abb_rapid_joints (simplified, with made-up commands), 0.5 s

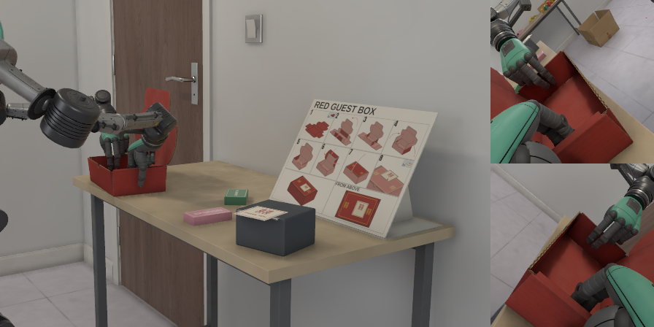R joints 48 42 -53 86 96 -62 -65, 496 -115 787, 4 14 -99, 6 99 14, 8, tips 16 30 124, 23 53 125, 5 52 124, -10 44 54, -22 42 51. L joints 46 22 -31 69 80 -87 -83, 518 102 788, 1 -15 -99, 20 97 -15, 9, tips 16 -34 124, 22 -58 123, 6 -58 122, -10 -44 56, -22 -42 51. Torso joints 242. Base. Camera -263 -1647 1146, 58 80 -18, 81 -59 1
T_ROB_R: MoveAbsJ [48.3,42.4,-53.1,85.7,95.6,-61.7,-65.4], v10, fine, tool0;
T_ROB_R: g_MoveTo 7.9;
T_ROB_R: Set_thumb [15.6,30.0,124.2];
T_ROB_R: Set_index [23.3,53.4,124.8];
T_ROB_R: Set_middle [5.1,52.4,123.5];
T_ROB_R: Set_ring [-10.1,43.5,54.4];
T_ROB_R: Set_little [-22.0,42.0,50.5];
T_ROB_L: MoveAbsJ [45.6,22.0,-31.1,68.5,79.9,-87.3,-82.9], v10, fine, tool0;
T_ROB_L: g_MoveTo 9.4;
T_ROB_L: Set_thumb [15.9,-33.6,124.0];
T_ROB_L: Set_index [22.5,-58.3,123.4];
T_ROB_L: Set_middle [5.5,-57.7,122.4];
T_ROB_L: Set_ring [-10.4,-44.1,55.7];
T_ROB_L: Set_little [-21.6,-41.5,50.7];
Set_torso [242.4];
Set_base [0.0,0.0,0.0];

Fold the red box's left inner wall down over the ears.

T_ROB_R: MoveAbsJ [47.9,41.1,-53.7,83.1,95.7,-61.9,-66.8], v30, fine, tool0;
T_ROB_R: g_MoveTo 16.7;
T_ROB_R: Set_thumb [15.8,26.5,123.4];
T_ROB_R: Set_index [23.3,57.5,124.8];
T_ROB_R: Set_middle [5.1,56.6,123.5];
T_ROB_R: Set_ring [-10.2,43.1,56.0];
T_ROB_R: Set_little [-22.2,42.1,50.7];
T_ROB_L: MoveAbsJ [46.3,20.7,-31.6,63.8,79.6,-87.2,-84.5], v40, fine, tool0;
T_ROB_L: g_MoveTo 8.6;
T_ROB_L: Set_thumb [15.8,-34.8,123.7];
T_ROB_L: Set_index [22.5,-57.7,123.5];
T_ROB_L: Set_middle [5.5,-58.9,122.5];
T_ROB_L: Set_ring [-10.4,-43.7,56.7];
T_ROB_L: Set_little [-21.2,-41.5,50.8];
Set_torso [240.8];
Set_base [0.0,0.1,0.0];
